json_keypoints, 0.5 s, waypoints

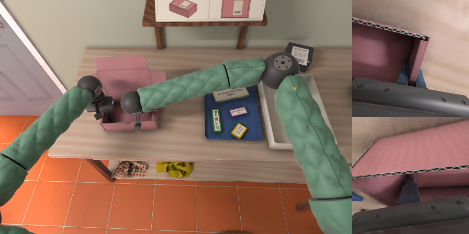R 806 118 28, 37 -27 -89, 28 94 -17, 0. L 844 309 19, 0 -1 -100, 29 96 -1, 9. Base. Camera 245 154 856, 50 -14 -86, -33 -94 -3
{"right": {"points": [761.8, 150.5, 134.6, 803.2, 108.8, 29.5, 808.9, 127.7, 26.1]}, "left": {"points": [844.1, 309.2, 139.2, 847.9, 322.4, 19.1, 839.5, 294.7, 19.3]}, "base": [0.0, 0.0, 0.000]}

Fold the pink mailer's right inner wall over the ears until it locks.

{"right": {"points": [749.0, 128.5, 132.7, 795.8, 85.1, 30.6, 801.6, 104.1, 27.2]}, "left": {"points": [843.9, 310.6, 139.2, 847.5, 323.2, 19.2, 839.9, 298.3, 19.2]}}
